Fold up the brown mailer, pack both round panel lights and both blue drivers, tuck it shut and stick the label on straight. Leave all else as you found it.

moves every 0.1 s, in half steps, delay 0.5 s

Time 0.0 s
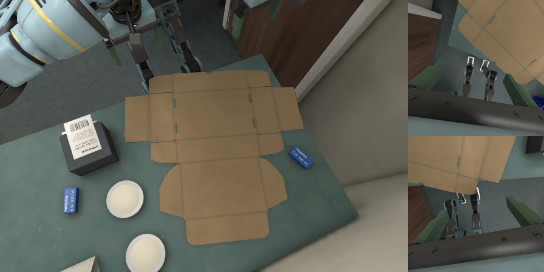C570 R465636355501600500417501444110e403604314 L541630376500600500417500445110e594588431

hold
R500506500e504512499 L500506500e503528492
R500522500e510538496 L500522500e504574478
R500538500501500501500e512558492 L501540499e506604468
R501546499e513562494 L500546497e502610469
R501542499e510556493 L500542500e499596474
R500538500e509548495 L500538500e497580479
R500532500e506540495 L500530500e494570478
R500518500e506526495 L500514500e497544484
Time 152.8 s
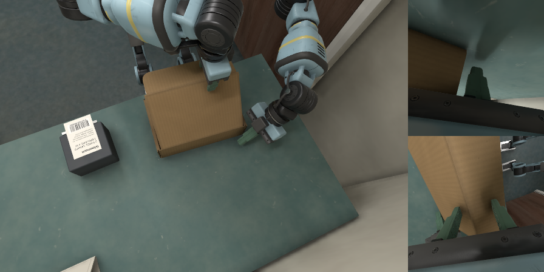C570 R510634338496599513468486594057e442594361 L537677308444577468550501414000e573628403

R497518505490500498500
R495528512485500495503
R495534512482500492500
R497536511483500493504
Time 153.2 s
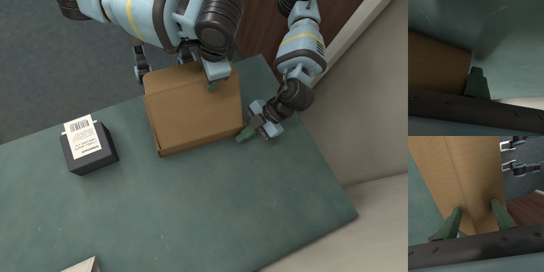C570 R510634338496599513468486594057e442594361 L537677309444577468550500414000e574628404

R498536507482500495500
R500536503478500493500
R502538496474500491500
R502538490469500490489
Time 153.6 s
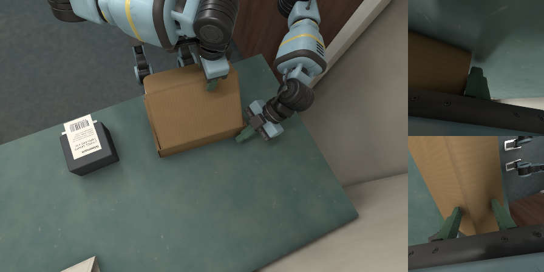C570 R509640340499600503468497595060e435593357 L537677309444577468550500414000e574628404

R503530489464500487500e479480500
R502526490462498488500
R500524494471500491500
R500524500481502493500
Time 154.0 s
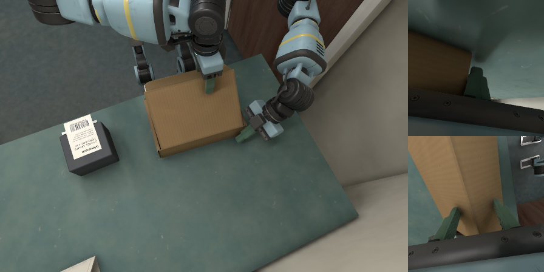C570 R509647341504599486468515594064e429593355 L537677309444577468550500414000e574628404

R500524503488500495500
R498524504499500499500
R497524505519500507500
R497524508535500512500
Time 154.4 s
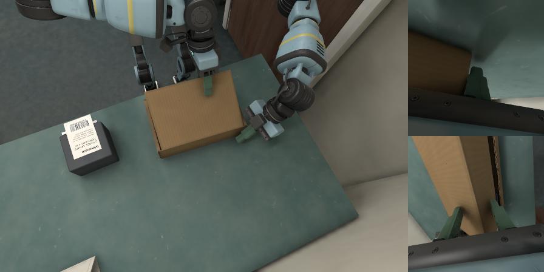C570 R509653340513592462470540587053e426589355 L537677309444577468550500414000e574628404

R495526512536500513500
R495526515532500512517
R495526512532500512500
R497526508531500510500
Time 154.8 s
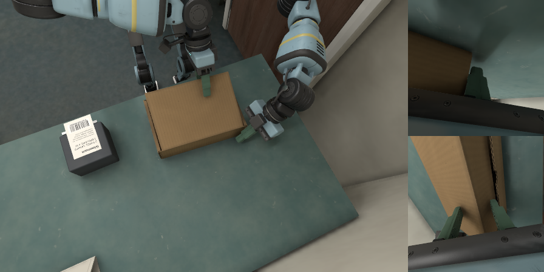C570 R509657342514591460470542586054e426591354 L537677309444577468550500414000e574628404

R500526503
R499524501
hold
R499516501504500502500
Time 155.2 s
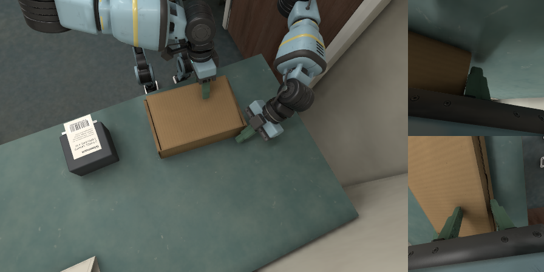C570 R507663345504599487467513594070e428598352 L537677309444577468550500414000e574628404

hold
R499516501505500503500
hold
hold
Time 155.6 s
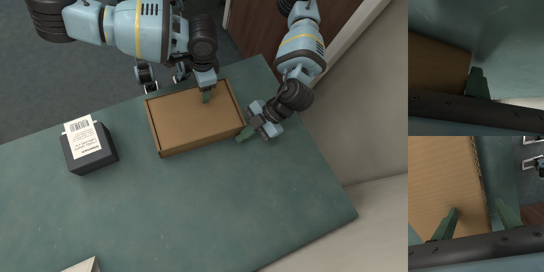C570 R507665345503600493467508594070e429601352 L537677309445577468550500414000e574628404

R499482501 L522474488
R492452500504500502500 L538446479
R452448492495498494500e438460494 L520424493500504497500
R407468484485494486500e383460484 L491420514502510496510
R384482478480494483500 L474424540502512496508
R382488477480494483497 L467436562503514495514e539454538
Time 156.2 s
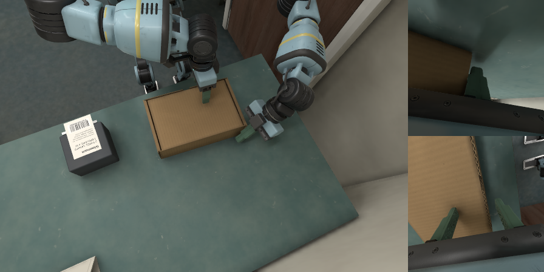C570 R507662345502600494467507594070e429600352 L540673308444577468551500414000e573627403

R388492477478492485500 L469450573503516495500e539454540
R388494474477492483500 L469454576503518495523e532462536
R387498470476492482500 L473462562503516495500
R386502468476492482497 L479472543503512495500
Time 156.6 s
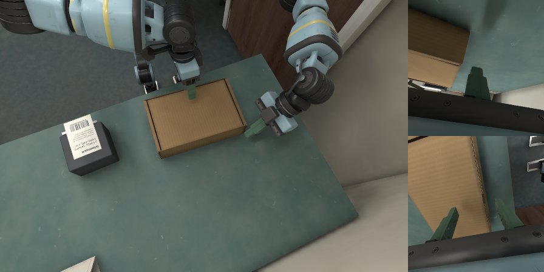C570 R490656342511598484465519592070e407593350 L539658311444578472545500411010e575618404

R387502467474492480500e352548560 L490486522503508497500
R389504466473492479500e351558580 L497496508
R390502464471492480500e365572595
R390504464473492482497e376576611
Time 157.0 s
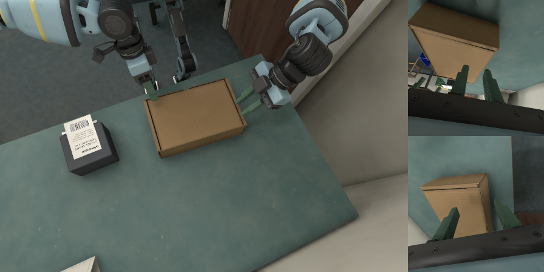C570 R462655335527590466464543583064e374595354 L532647327446582480533499406029e582610412

R387502461473492479500
R392500463471492477497
R410502471476494482500
R436502480481496488500
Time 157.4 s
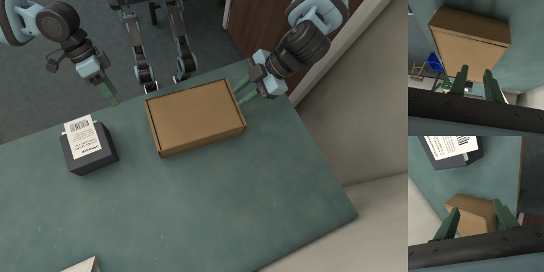C570 R441655328541578452467562571064e342608370 L531646329446582482531500405029e582609413

R467500487
R490500495
R500500500500500500500
R500500500
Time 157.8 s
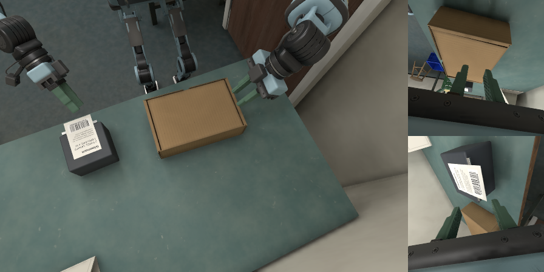C570 R417655320556558441474580554058e324623397 L531646329446582482531500405029e582609413

hold
R501502499
R513508494
R522516488
R521516484
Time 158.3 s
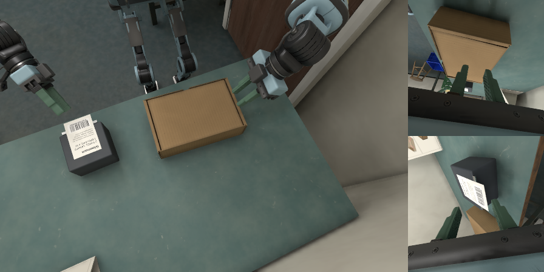C570 R414655319558555440475582551058e322625402 L531646329446582482531500405029e582609413

R516516485500498500500
R514514485
R512512486
R509508492
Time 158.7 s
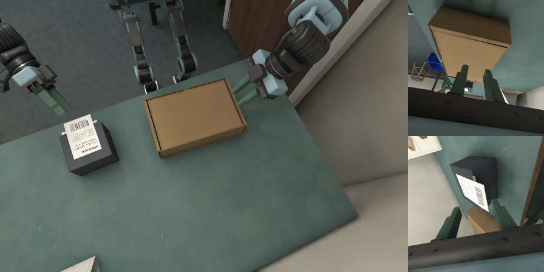C570 R417658318558555440475582551058e323624398 L531646329446582482531500405029e582609413

hold
hold
R499500501500500500460
R500500500500500500460
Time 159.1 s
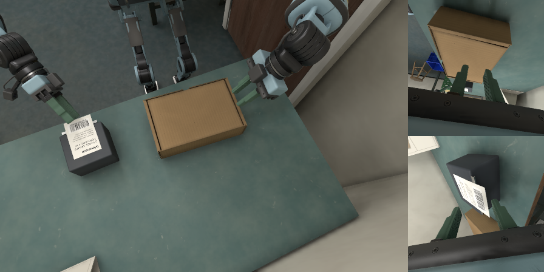C570 R420661315558555440475582551058e325623393 L531646329446582482531500405029e582609413

R500500500500500500460
R500500500500500500460
hold
hold
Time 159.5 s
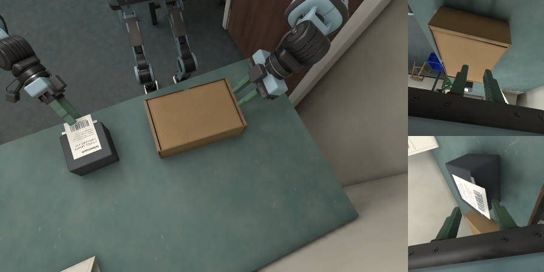C570 R420661315558555440475582551056e326623393 L531646329446582482531500405029e582609413

R500496500
R500478500
R500456500
R501430499
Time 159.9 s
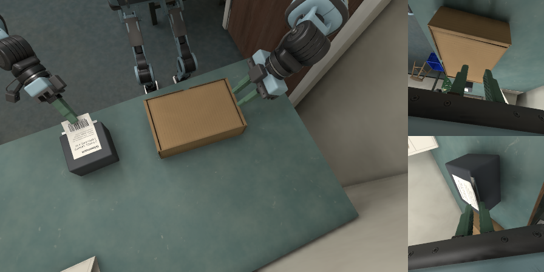C570 R420661314558555440475582551000e326623393 L531646329446582482531500405029e582609413

R507412496499500499500
R531420499499502499500
R559438503497502500500
R580466509497504500500
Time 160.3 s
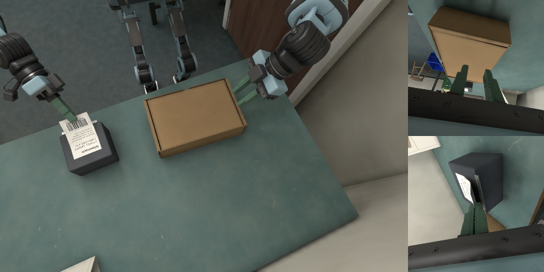C570 R420654314558555440475582552000e325622393 L531646329446582482531500405029e582609413

R593488514496504498500e551462431
R597500515496504498500
R597502515
R597504515499504499500
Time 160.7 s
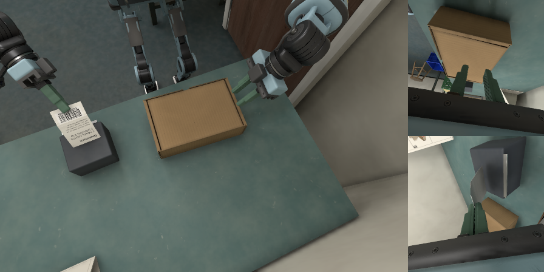C570 R429638315557554439476583550000e329618387 L531646329446582482531500405029e582609413

R596504514499504499500e583474431
R596504514499504499500e593476436
R596502514497504500500e600484440
R597504515497504500500e603484448
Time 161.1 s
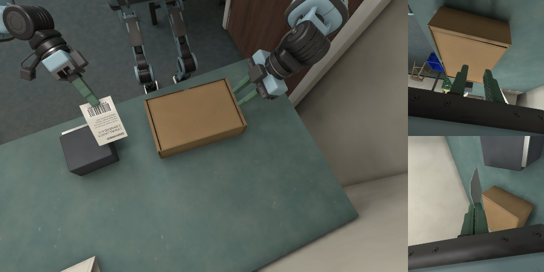C570 R451638318556552436478584549000e341610371 L531646329446582482531500405029e582609413

R597504515499504499500e606488456
R595502517499504499500e608492465
R591502515496504498500e605496473
R574502511e586494485
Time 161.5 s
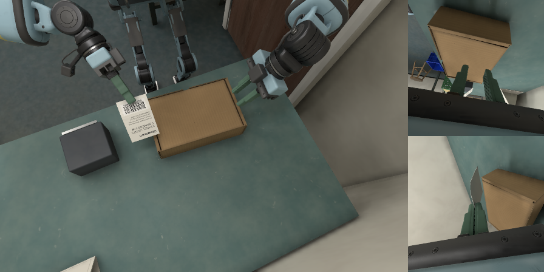C570 R469638321555551434480585549000e362605356 L531646329446582482531500405029e582609413

R553502509
R528500504
hold
hold
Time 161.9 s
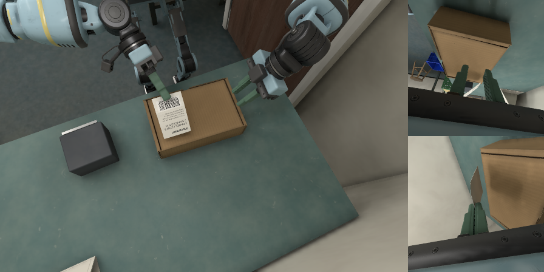C570 R490639324553549431482586548000e385603348 L531646329446582482531500405029e582609413

hold
R497520505 L486508496
R495538510500502500500 L475518493500498500500
R494544514 L471522491
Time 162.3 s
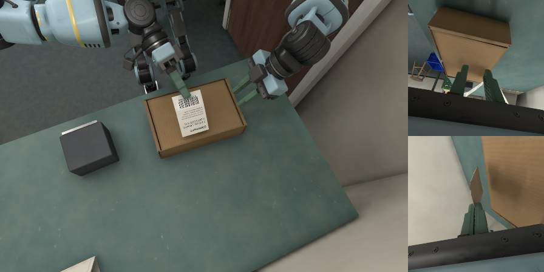C570 R498639325553548430483586547000e394603347 L531646329446582482531500405029e582609413

R493542519 L471520491
R493540522 L469520493
R492540521 L469520493499498501500
R492540521e506518497 L471520491
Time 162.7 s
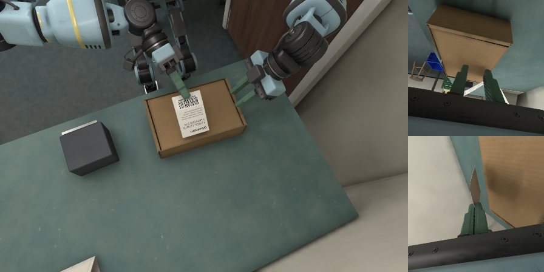C570 R497643326553549430483586547000e394605346 L528648329446582482532500405029e581609412

R493540519 L474520491
R495532512 L478516493
R497526508500500500514 L485512495500498500500
R498514504 L492506497
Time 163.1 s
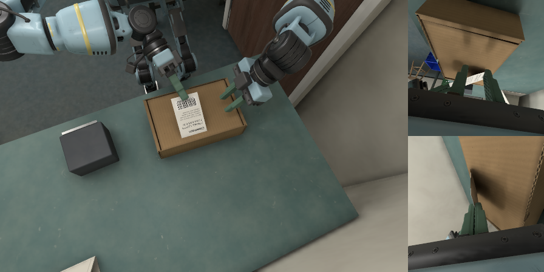C570 R496654331553548430483587547000e394611345 L521653326446582481533500405029e579611409

R500504503
hold
R498498504500500500504 L494500500
R490496528 L467502490
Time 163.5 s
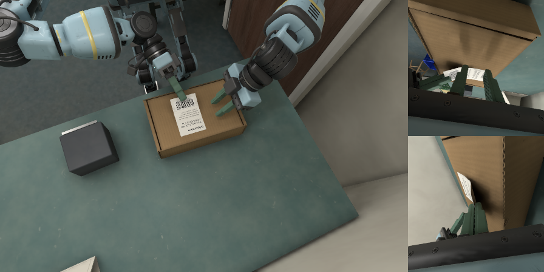C570 R495660334553548430484587547010e395615345 L517656325446582481533500406029e577613407

R479492548504500502500 L436506477
R474462534519502510500e477484502 L425516473
R467434505534504517506e459484505 L433524477
R444438486533506519500e443476511 L461528487
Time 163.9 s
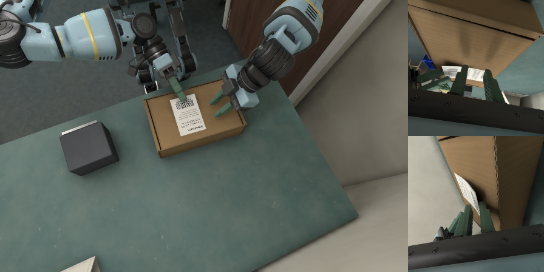C570 R494660335553548430484587547018e395615345 L515656325446582481534500406029e577613406

R418458477523510520513 L488526495
R405466472519512521500 L499496501
R403470469517512522513 L497476508
R403470466516512521500 L487474533
